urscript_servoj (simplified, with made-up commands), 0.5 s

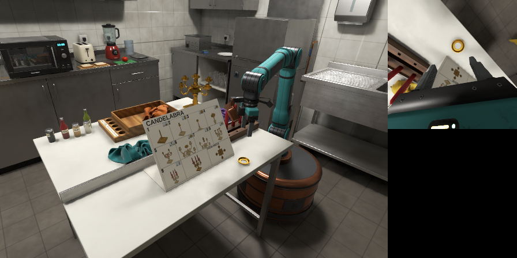R joints -93 10 88 0 83 49, 30 695 169, 0 0 -100, -69 72 0, 78. Base. Camera -337 1586 663, 53 -70 -47, -79 -61 2
servoj([-1.6149, 0.1660, 1.5302, -0.0009, 1.4442, 0.8471])
rq_move(73)
set_base([0.000, 0.000, 0.0000])

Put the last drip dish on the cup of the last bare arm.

servoj([-1.6404, 0.2221, 1.6623, 0.0036, 1.2541, 0.8173])
set_base([0.000, 0.000, -0.0001])
